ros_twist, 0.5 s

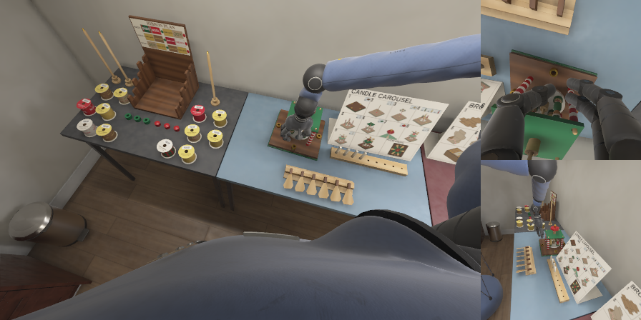R 658 -337 130, 16 -8 -98, 26 96 -4, 18, tips 0 -21 176, 15 20 178, -15 20 178. Base. Camera 122 -16 932, 48 -6 -88, -12 -99 0

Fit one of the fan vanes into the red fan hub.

twist: {linear: {x: 0.007, y: -0.008, z: -0.090}, angular: {x: 0.04, y: -0.08, z: -0.35}}
gripper: {position: 0.018}
thumb: {thumb_x: 0.000, thumb_y: 0.000, thumb_z: 0.000}
index: {index_x: 0.000, index_y: 0.000, index_z: 0.000}
middle: {middle_x: 0.000, middle_y: 0.000, middle_z: 0.000}
cmd_vel: {linear: {x: 0.000, y: 0.000}, angular: {z: 0.000}}
